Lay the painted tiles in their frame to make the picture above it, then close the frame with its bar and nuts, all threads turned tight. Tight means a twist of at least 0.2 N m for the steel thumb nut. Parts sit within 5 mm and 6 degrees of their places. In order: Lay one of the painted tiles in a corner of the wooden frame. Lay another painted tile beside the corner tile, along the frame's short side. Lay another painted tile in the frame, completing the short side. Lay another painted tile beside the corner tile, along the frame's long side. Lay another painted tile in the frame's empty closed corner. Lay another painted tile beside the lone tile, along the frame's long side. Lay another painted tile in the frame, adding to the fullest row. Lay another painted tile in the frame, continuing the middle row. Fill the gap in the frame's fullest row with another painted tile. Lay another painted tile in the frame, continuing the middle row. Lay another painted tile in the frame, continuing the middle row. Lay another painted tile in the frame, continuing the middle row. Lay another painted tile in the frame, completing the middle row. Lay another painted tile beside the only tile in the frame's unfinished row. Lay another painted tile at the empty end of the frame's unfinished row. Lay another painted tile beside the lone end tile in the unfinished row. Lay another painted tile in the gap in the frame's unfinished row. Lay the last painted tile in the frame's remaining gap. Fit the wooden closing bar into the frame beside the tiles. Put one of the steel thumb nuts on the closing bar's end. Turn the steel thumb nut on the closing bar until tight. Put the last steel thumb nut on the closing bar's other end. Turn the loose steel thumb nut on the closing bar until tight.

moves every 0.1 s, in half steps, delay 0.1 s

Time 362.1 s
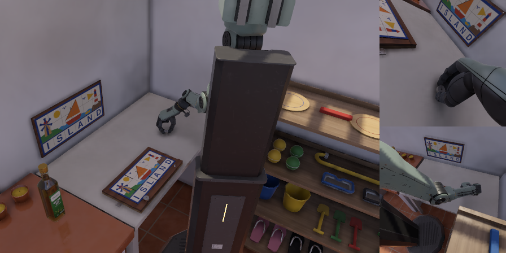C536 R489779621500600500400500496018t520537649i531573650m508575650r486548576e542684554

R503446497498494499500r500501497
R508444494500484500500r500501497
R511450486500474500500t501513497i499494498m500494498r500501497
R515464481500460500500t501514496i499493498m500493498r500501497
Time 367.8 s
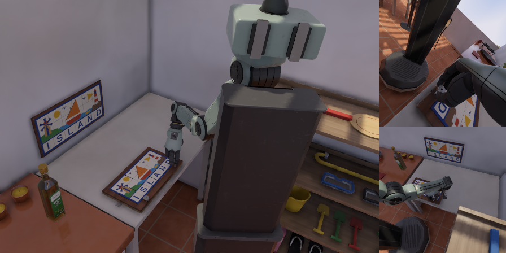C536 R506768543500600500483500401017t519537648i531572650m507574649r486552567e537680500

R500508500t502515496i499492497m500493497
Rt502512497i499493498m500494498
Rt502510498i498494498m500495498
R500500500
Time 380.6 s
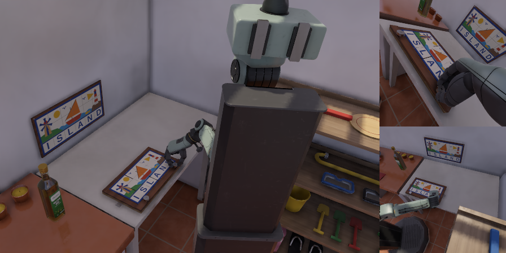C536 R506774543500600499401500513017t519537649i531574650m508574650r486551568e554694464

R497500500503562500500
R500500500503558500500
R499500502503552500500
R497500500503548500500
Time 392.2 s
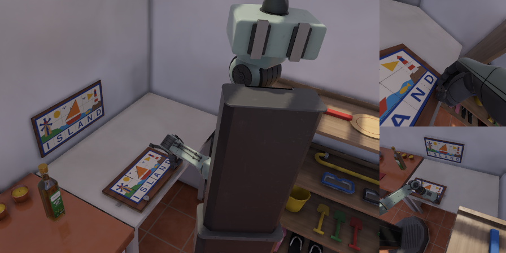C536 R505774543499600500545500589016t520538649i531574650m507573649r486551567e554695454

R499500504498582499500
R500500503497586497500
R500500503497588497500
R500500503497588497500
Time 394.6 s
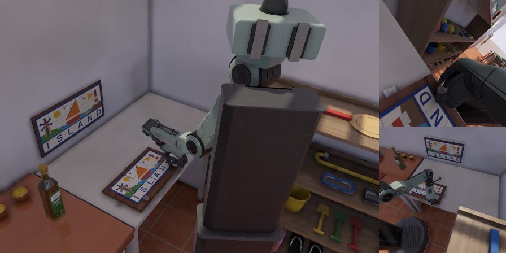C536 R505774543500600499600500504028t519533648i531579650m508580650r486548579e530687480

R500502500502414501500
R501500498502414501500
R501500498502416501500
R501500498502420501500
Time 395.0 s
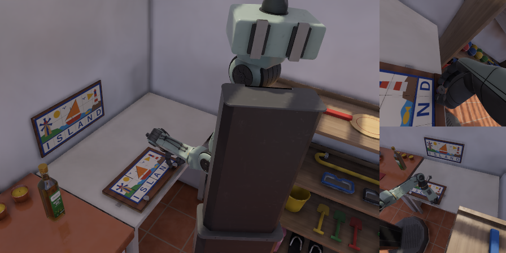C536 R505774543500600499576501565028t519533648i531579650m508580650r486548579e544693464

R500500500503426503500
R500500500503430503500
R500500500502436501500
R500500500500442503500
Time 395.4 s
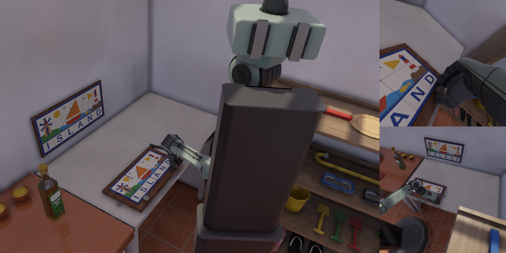C536 R505774543501600499529501596028t519533648i531579650m508580650r486548579e556695452

R500500500500450503500
R502500501502454501500
R502500501502456501500
R501500498502460501500
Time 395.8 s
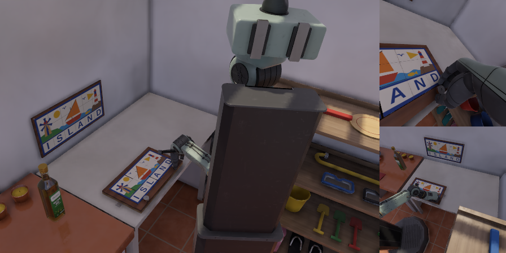C536 R505774543500600499488501599028t519533648i531579650m508580650r486548579e561695446

R501502498500462503500
R500500500499464502500
R500500503500464500500
R500500503500464500500
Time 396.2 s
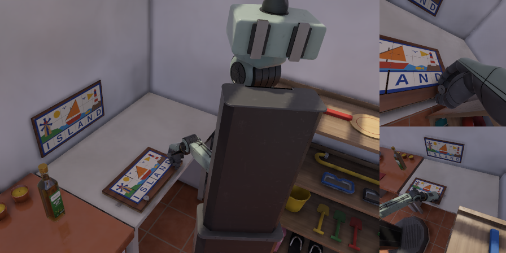C536 R505774543500600499460500592028t519533648i531579650m508580650r486548579e561695444

R500500500500462500500
R501500498500460500500
R501500498500458500500
R500500500500456500500
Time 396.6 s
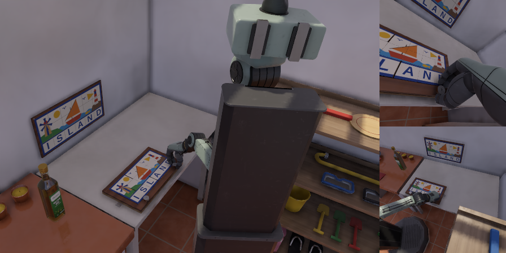C536 R505774543500600500435500576028t519533648i531579650m508580650r486548579e559695446

R500500503500450500500
R502500501500446500500
R502500501500440500500
R500500500500434500500
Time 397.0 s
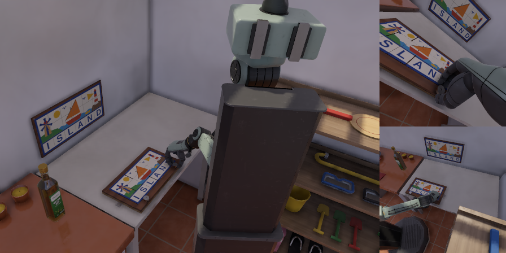C536 R505774543500600500412500547028t519533648i531579650m508580650r486548579e556695453

R502500501500426500500
R502500501498420499500
R500500503498416499500
R499500502498412499500
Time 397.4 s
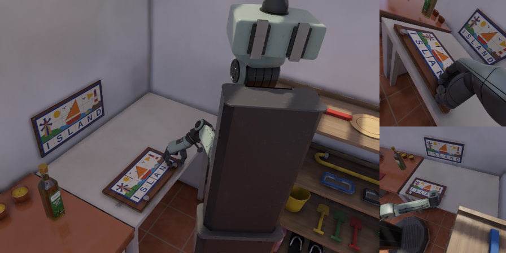C536 R505774543500600501400500493028t519533648i531579650m508580650r486548579e553693469

R500500500498410499500
R500500500498408499500
R500498500497408497500
R500498500498408496500m500499500
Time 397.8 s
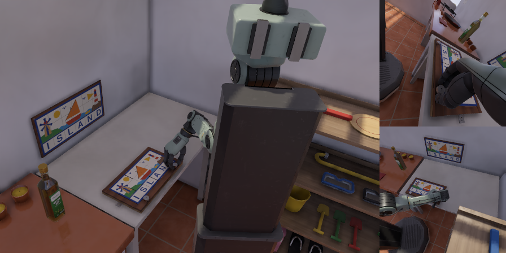C536 R505774543499600501427499432028t519533648i531579650m508580650r486548579e546687491

R500498500500422497500t500504500i500496500m500496500
R500498500500440497500i500495500m500495500
R501500498500466497500t500504500i500495500m500495500
R501500498498488499500t500499500i500495500m500495500
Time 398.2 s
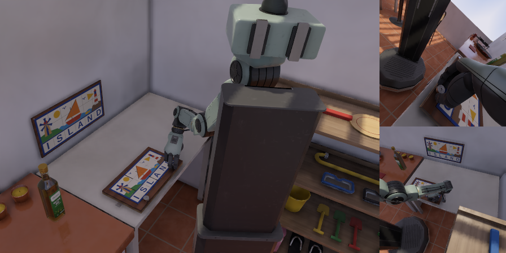C536 R505774544499600500477500403022t519535649i531576650m508577650r486548579e536678504

Rt500501500i500499500m500499500
R500500500501500498500t501509498i499497499m500497498r500500498
Rt502516496i499495498m499495497r500500496
R500500500500500500500t502518494i499492497m499492496
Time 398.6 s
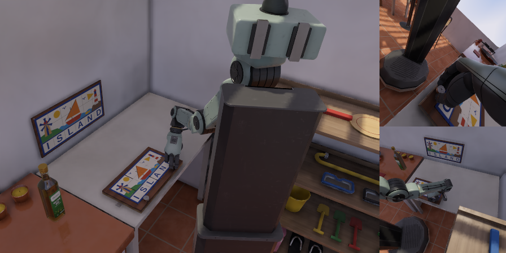C536 R505774543500600500483500402020t519535649i531574650m508575650r486548579e535677505

Rt502517495r500500496
Rt501517495i499492497m500492497r500500497
R500498500500514500500r500500497
R500500500500534500500r500501497
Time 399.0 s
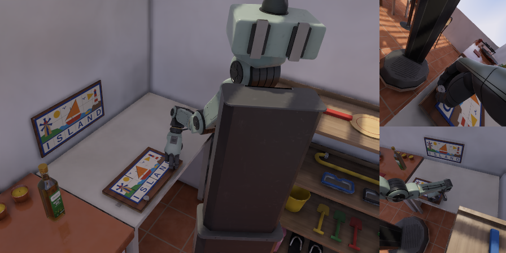C536 R505774543500600500483500402018t520537648i531574650m508574649r486549574e535677505

R501500498500558500500
R501500498500580500500t502517495i498492498r500501497
R500500500500588500500
R500500500500590500500r500501497
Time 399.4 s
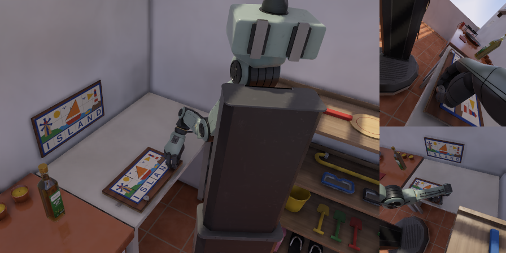C536 R505774543500600499444500417018t519537648i531573649m508574649r486550571e542683497

R500500500502592501500
R500500500502590501500
R500500500502588501500r500501499
R500500500501584498500
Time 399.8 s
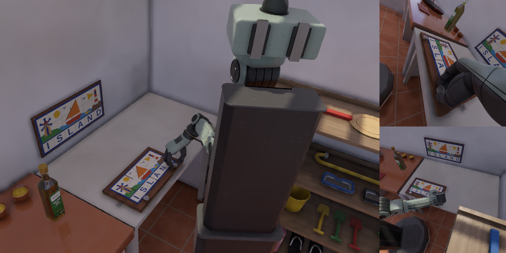C536 R505774543500600499404500472018t519537648i530574650m508574649r486551568e551691477

R498500499501578498500
R500500500503574500500
R500500500502568501500
R500500500502560501500
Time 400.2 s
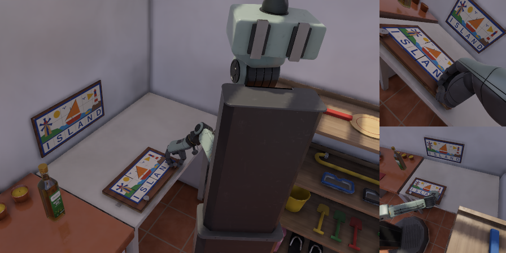C536 R506774543500600499406500533018t519537648i530574650m508574649r486551567e555695458

R499500502501554498500
R499500502501548498500
R500500500502544501500
R500500500502542501500
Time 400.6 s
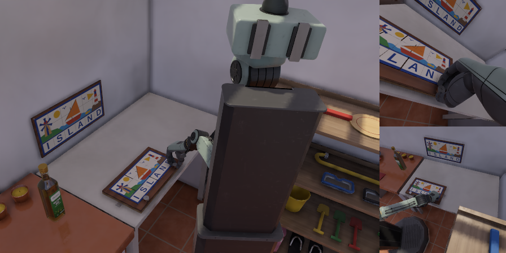C536 R505774543500600499428500569018t519537648i530573650m508574649r486551567e558695448

R499500502500540500500
R499500502500538500500
R500500500500536500500
R500500500498536499500
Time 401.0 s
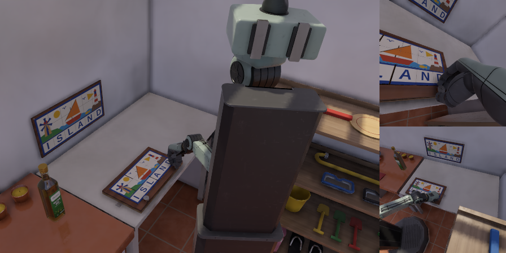C536 R505774543499600500452500588018t519537648i530573650m508574649r486551567e560695444

R499500502498538499500
R499500502500538500500
R500500500500540500500
R502500501500544500500
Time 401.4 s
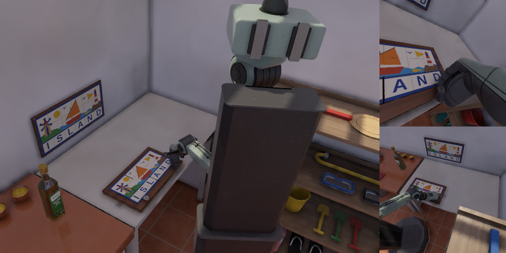C536 R505774543499600500478500598018t519537648i530573650m508574649r486551567e561695445

R499502502498548499500
R499500502498552499500
R502500501500558500500
R500500500500562500500
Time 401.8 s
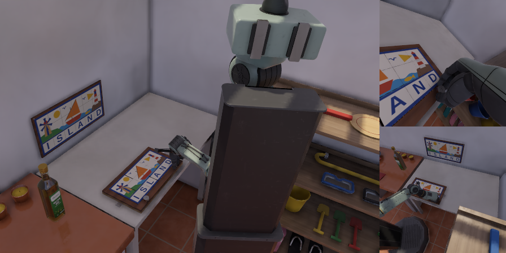C536 R505774543499600500514500599018t519537648i530573650m508574649r486551567e559695449

R499500502498568499500
R500500503497576497500
R502500501497582497500
R500500500498584499500
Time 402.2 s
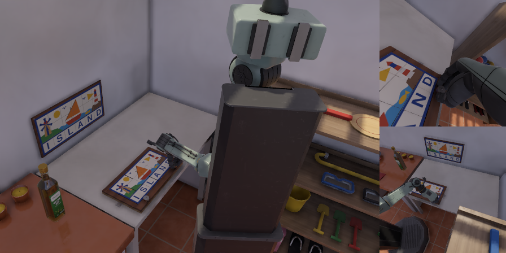C536 R505774543499600501562500579018t519536648i530573650m508574649r486551567e550694458

R500500500497586500500
R502500501497588500500
R502500501496588499500t504518495i499493498
R500500500496588499500
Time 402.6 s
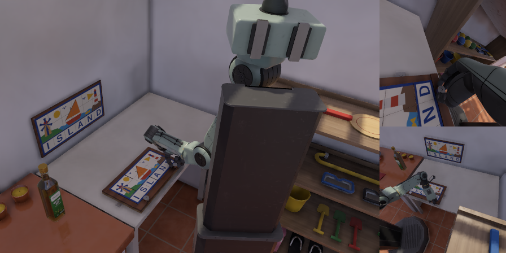C536 R505774543499600502597500525018t518536648i530572650m508574649r486551567e535690473

R500500500497588500500
R502500501496588502500t503516496i499494498
R502500501496574502500t501507498i500497499m500496499
R500500500497558500500t500499500i500500499m500499500
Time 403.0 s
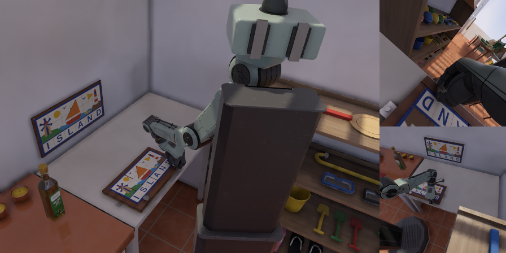C536 R505774543500600501592500460018t519537648i530573650m508574650r486551567e524681491

R500500500497536500500i500501500m500501500
Rt500499500
Rt500499500i500501500m500500499
Rt500498500i500502500m500501499
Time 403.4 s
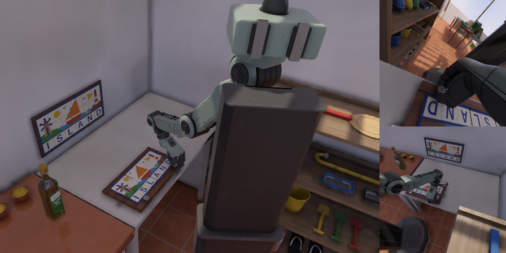C536 R505774544501600500577500436021t518535648i531574650m508576650r486551567e522677498

Rt500496500i500503500m500503500
R500500500499498502500t500497500m500503500
R500500500499482502500t501499500i500503500r500499502
R501500498500460500500r500498506
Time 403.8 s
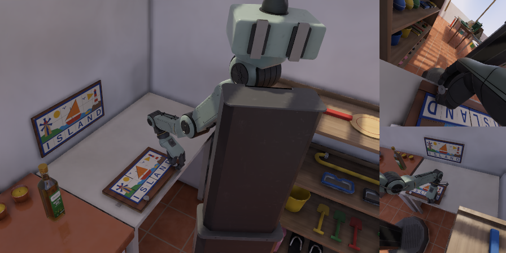C536 R505774544500600500578500438027t518532648i531577650m508579650r486551567e523677499

R500500497500436500500i500502500r500497508
R500500497502420501500r500498508
R500500497502414501500r500499506
R501500498503414500500r500500504
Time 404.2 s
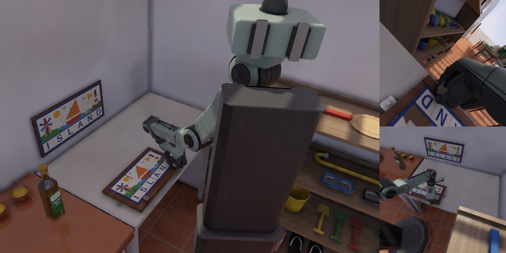C536 R505774543499600499599501484028t519532648i531579650m508580650r486548576e526683487

R500502500503414500500
R501502498500412500500
R501500498500412500500r500500501
R501500498502414501500
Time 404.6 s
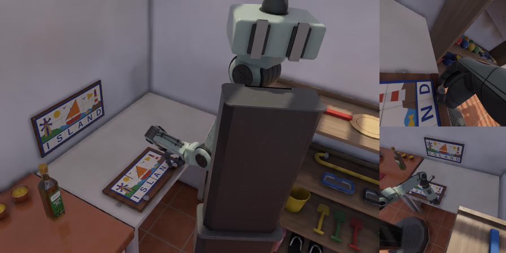C536 R505774543500600498587501549028t519532648i531579650m508580650r486548579e538691470

R501500498503418503500
R501500498503422503500
R500500500502426501500
R500502500502432501500
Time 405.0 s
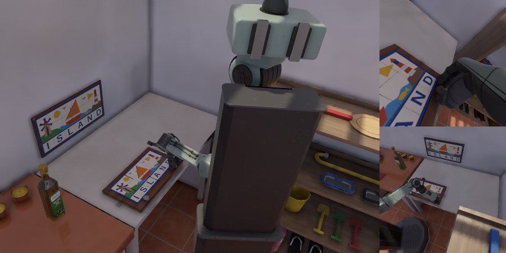C536 R505774543500600499543501590028t519532648i531579650m508580650r486548580e552695456

R500502500503440503500
R500500500502444501500
R500500500502450501500
R503500500500454503500
